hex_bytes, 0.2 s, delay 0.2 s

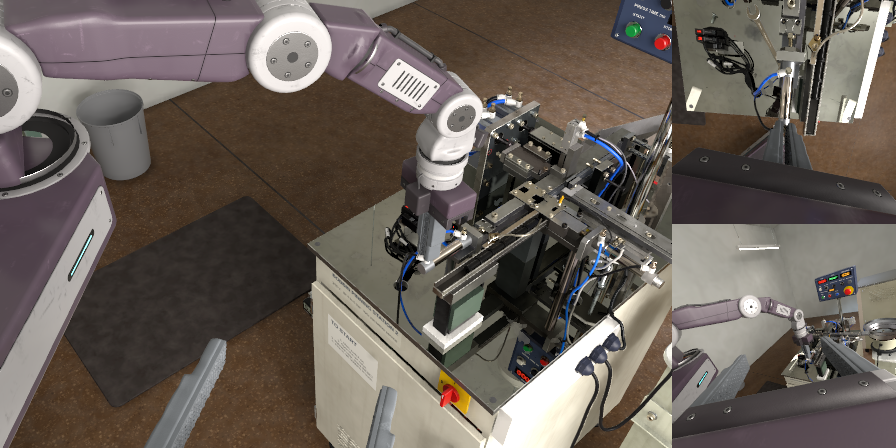R -26 398 256, 23 14 96, 96 11 -25, 110. L 143 744 723, 0 100 0, 51 0 -86, 6. Camera 1678, 0 69 72, 100 0 0

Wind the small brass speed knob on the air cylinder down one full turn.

8008008008008008000008008008007FD7FF80A9A2
